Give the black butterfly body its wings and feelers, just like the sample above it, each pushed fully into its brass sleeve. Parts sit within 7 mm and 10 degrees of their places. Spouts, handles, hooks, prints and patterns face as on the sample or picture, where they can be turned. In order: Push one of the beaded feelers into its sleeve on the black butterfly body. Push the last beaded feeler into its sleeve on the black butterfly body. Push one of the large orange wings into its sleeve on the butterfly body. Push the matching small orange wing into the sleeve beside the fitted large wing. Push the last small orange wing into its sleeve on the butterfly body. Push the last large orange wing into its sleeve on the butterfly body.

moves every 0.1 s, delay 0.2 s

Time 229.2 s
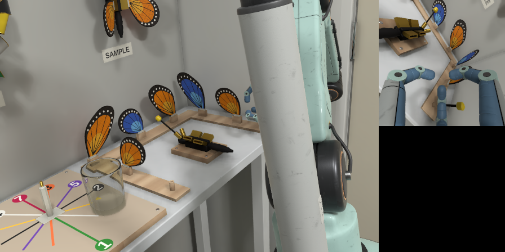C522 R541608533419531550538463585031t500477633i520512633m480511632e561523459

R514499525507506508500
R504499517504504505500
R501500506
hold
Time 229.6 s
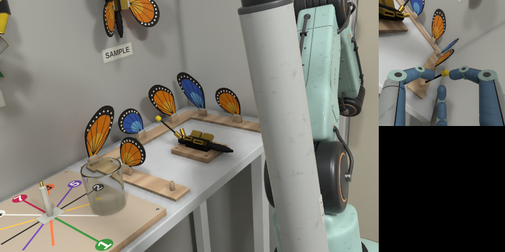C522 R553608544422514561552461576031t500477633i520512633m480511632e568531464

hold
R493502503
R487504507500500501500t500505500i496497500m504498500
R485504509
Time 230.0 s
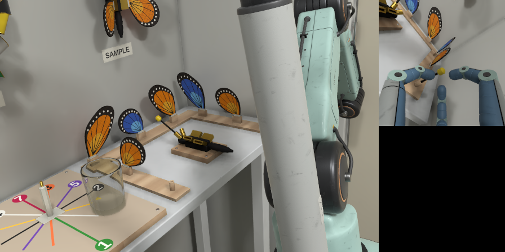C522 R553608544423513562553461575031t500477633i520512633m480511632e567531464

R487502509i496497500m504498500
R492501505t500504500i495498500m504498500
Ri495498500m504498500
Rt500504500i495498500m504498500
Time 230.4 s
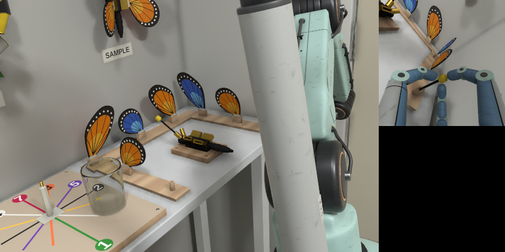C522 R546609548422512562553461575022t500482633i517509633m484510632e564533466

Rt500504500i500500499m500499500
Rt500504500i500500499m499500500
Rt500504500
Rt500500499i495498498m504498498
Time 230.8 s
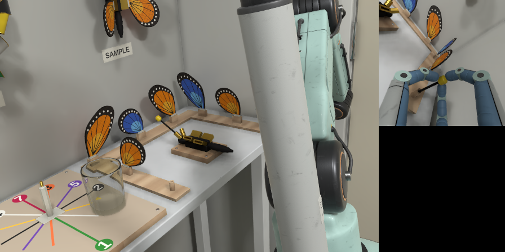C522 R546609548422512562554461575016t500486633i515508633m485508633e564533466

R500499500t500501497i493496496m508496495
R500495500t500503496i491495495m510495494
R500492500
R500494500i492497496
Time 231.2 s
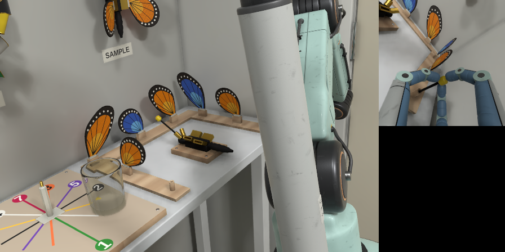C522 R546609548422512562554461575014t500487632i514507632m486507632e564532466

hold
hold
hold
R500492500
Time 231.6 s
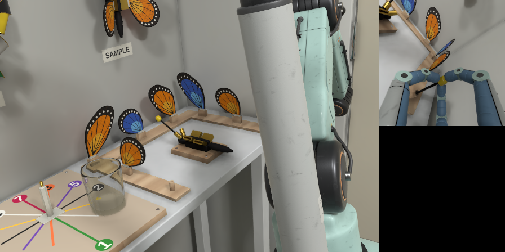C522 R546607548422512562554461575013t500487631i513506632m486507632e564531465

R499483500
R494480500497499499500
R486483501494497498500
R472491502490496497500
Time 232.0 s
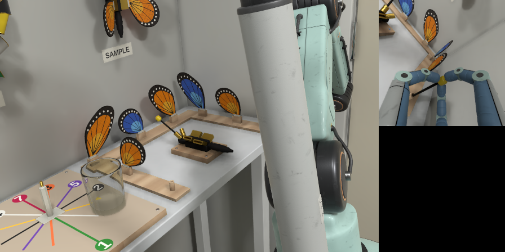C522 R545601548422514561553462576013t500487631i513506632m486507632e562527462

R459498502487495496500
R452501502486495496500
R449501503486495496500
R450500503486495496500
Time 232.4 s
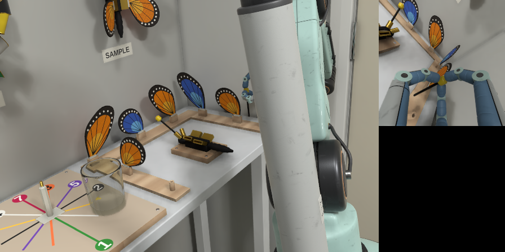C522 R529600549419528552546474585013t500487631i513506632m486507632e552522460

R449499502485495495500t500503498i492499496m509497495
R449501501485495495500
R448501500485495495500
R449502500486495495500
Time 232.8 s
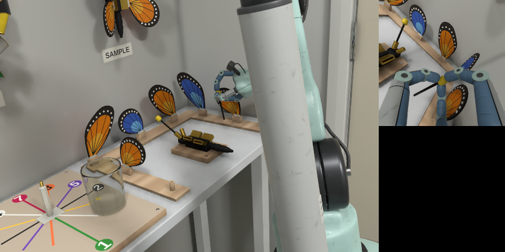C522 R507600549418543538538491592013t500487631i513507632m486507632e541520459

R450502501487496495500
R453502500488497496500
R456502498488497497500
R467504495490497497500
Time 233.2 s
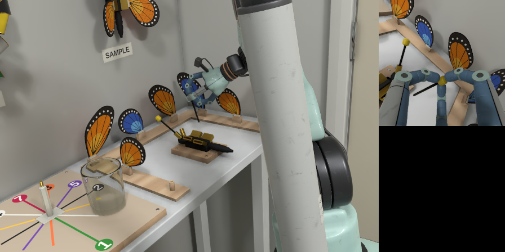C522 R485602549420555522532508595013t500487631i513507632m486507632e531522460

R479507493493498498500t500503499
R490506494496499499500
hold
Rt500503498
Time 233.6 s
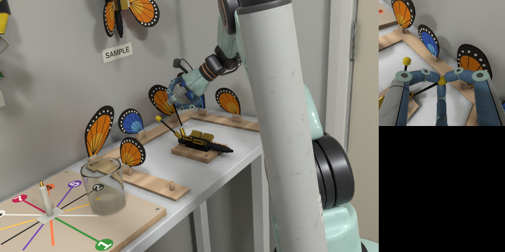C522 R474604546421560513529518594013t500487632i513507632m486507632e526525462

hold
hold
R501501500499501500500
R502502499498502500500
R502503498
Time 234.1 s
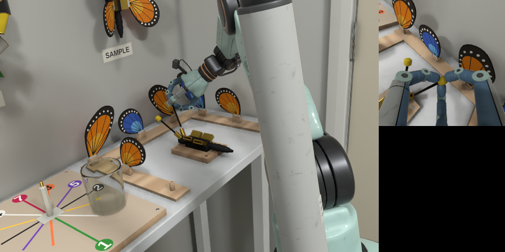C522 R474604546421560513529518594013t500487632i513507632m486507632e526525462

R502504497
R501504496
R501504497
hold
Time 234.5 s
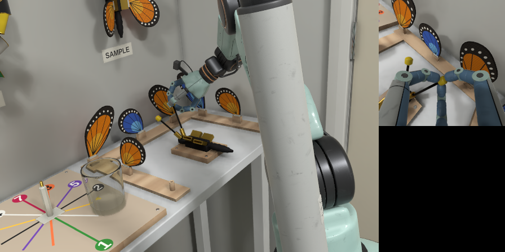C522 R475606545421560513531519593013t500487632i513507632m486507632e527524461

hold
hold
R501502498m510497494
R501503496
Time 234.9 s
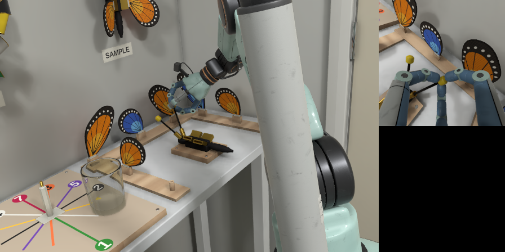C522 R475606545421560513531519593013t500487632i513507632m486507632e527524461

R502504496
R502504497
R502505497499500500500
R501505496
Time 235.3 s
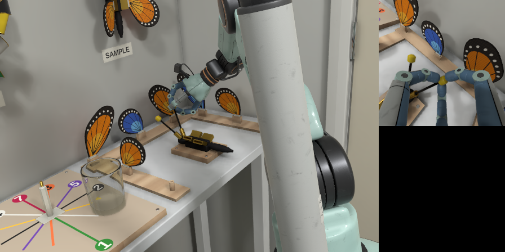C522 R476607544421560513531519593013t500487631i514508632m487508632e527524461

R502505496500500500500
R502505496t500502499
R502505496
R501504496
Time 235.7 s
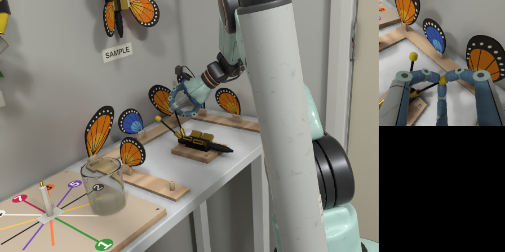C522 R477609542421560513531520593013t500487631i514508633m488508632e527524461

hold
R501502498m507497495
Ri489497495
hold
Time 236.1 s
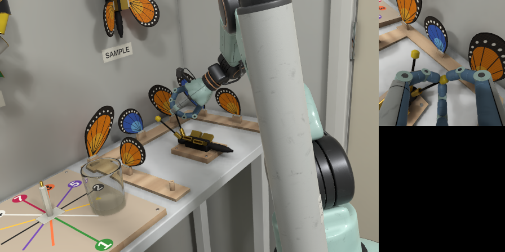C522 R477610541421560513531520593013t500488631i516508633m489508631e527524461

Ri491498496m505498497
R500500500t500501500i497499499m502499499
R500499500t500499500i501500500m499501500
Rt500496500i503502500m497502500
R501499500t500494500i504503500m496503500
R509493499t500490500i506504499m492504500
R515486498t500492501i503503499
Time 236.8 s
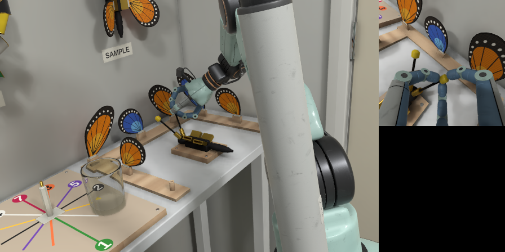C522 R477610541421560513531520593019t500485632i518510634m487509632e527524461

R512481498i501501499m495502501
R504481499m498500501
R499488500
R499496500i499500500
